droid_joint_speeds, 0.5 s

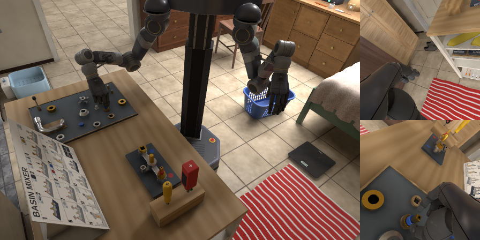R joints 95 36 -53 93 68 -102 -67, 347 -430 899, 0 0 -100, 72 69 0, 13, tips 15 27 124, 15 67 125, 7 44 74, -10 41 66, -21 40 59. L joints 75 30 -32 130 44 -115 -8, 346 350 1017, 0 0 -100, -100 0 0, 96, tips 15 12 123, 21 -106 124, 4 -106 125, -13 -107 122, -28 -104 102. Torso joints 599. Base. Camera 1220 34 1693, -72 -7 -70, -13 99 4

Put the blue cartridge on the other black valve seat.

[0.00, 0.00, 0.00, 0.00, 0.00, 0.00, 0.00, 0.95, 0.000, 0.013, 0.000, 0.000, -0.009, 0.000, 0.000, 0.000, 0.000, 0.000, 0.000, 0.000, 0.000, 0.000, 0.000, 0.00, 0.00, 0.00, 0.00, 0.00, 0.00, 0.00, 0.00, 0.000, 0.000, 0.000, 0.000, 0.000, 0.000, 0.000, 0.000, 0.000, 0.000, 0.000, 0.000, 0.000, 0.000, 0.000, 0.000, 0.000, 0.000, 0.000]
